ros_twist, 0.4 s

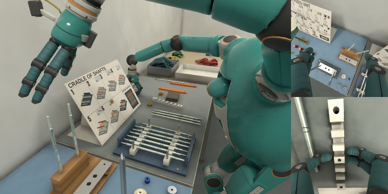R 591 -422 0, 1 -2 -100, -96 26 -1, 33, tips 0 -26 130, 12 24 131, -12 24 130. L 613 406 410, 51 10 -86, 10 -99 -5, 126, tips 0 75 146, 12 -74 146, -12 -74 146. Base. Camera 377 760 554, 9 -90 -43, -99 -11 1

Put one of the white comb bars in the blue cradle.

right_twist: {linear: {x: 0.000, y: 0.000, z: 0.000}, angular: {x: 0.00, y: 0.00, z: 0.00}}
right_gripper: {position: 0.021}
right_thumb: {thumb_x: 0.000, thumb_y: 0.015, thumb_z: 0.001}
right_index: {index_x: 0.000, index_y: -0.016, index_z: 0.000}
right_middle: {middle_x: 0.000, middle_y: -0.016, middle_z: 0.000}
left_twist: {linear: {x: 0.000, y: 0.000, z: 0.000}, angular: {x: 0.00, y: 0.00, z: 0.00}}
left_gripper: {position: 0.126}
left_thumb: {thumb_x: 0.000, thumb_y: 0.000, thumb_z: 0.000}
left_index: {index_x: 0.000, index_y: 0.000, index_z: 0.000}
left_middle: {middle_x: 0.000, middle_y: 0.000, middle_z: 0.000}
cmd_vel: {linear: {x: 0.000, y: 0.000}, angular: {z: 0.000}}
